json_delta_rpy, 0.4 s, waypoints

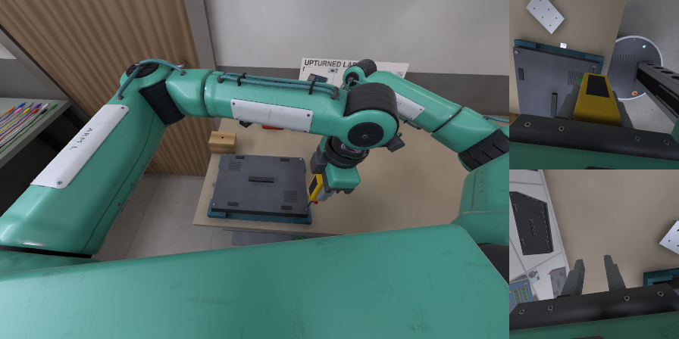R 626 -383 100, 1 0 -100, -99 17 -1, 31. L 308 -190 207, 0 -1 -100, -99 16 0, 42. Base. Camera 125 -9 574, 56 -6 -82, -10 -99 0

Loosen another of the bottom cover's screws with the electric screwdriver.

{"right": {"position": {"x": 0.4, "y": -0.3, "z": -0.4}}, "left": {"position": {"x": 0.3, "y": 0.0, "z": -3.8}, "rotation": {"roll": 0.0, "pitch": 0.2, "yaw": 0.0}, "grip": 0.29}, "base": {"forward": 0.1, "left": -0.1, "turn_left": 0.0}}
